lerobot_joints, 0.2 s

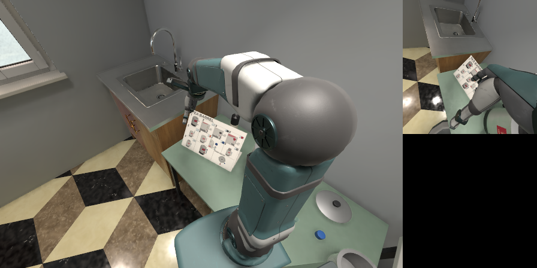R joints -1 1 111 45 35, 519 39 533, -17 34 -92, 84 -44 -32, 71, tips 15 -12 123, 15 104 124, 6 44 75. Torso joints 832. Base. Camera 19 148 990, 63 -21 -75, -32 -95 0
{"j1.pos": -0.8, "j2.pos": 1.3, "j3.pos": 111.5, "j4.pos": 45.4, "j5.pos": 34.8, "grip.pos": 74, "thumb_x.pos": 15.1, "thumb_y.pos": -12.1, "thumb_z.pos": 123.0, "index_x.pos": 15.4, "index_y.pos": 104.1, "index_z.pos": 124.3, "middle_x.pos": 5.7, "middle_y.pos": 43.7, "middle_z.pos": 74.6, "t1.pos": 832.0, "forward.pos": 0.0, "left.pos": 0.0, "turn_left.pos": 0.0}

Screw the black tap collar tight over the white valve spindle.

{"j1.pos": -0.7, "j2.pos": 1.0, "j3.pos": 111.8, "j4.pos": 45.3, "j5.pos": 34.7, "grip.pos": 74, "thumb_x.pos": 15.2, "thumb_y.pos": -12.4, "thumb_z.pos": 123.0, "index_x.pos": 15.4, "index_y.pos": 105.7, "index_z.pos": 124.1, "middle_x.pos": 5.7, "middle_y.pos": 43.7, "middle_z.pos": 74.6, "t1.pos": 832.1, "forward.pos": 4.7, "left.pos": 0.0, "turn_left.pos": 0.5}
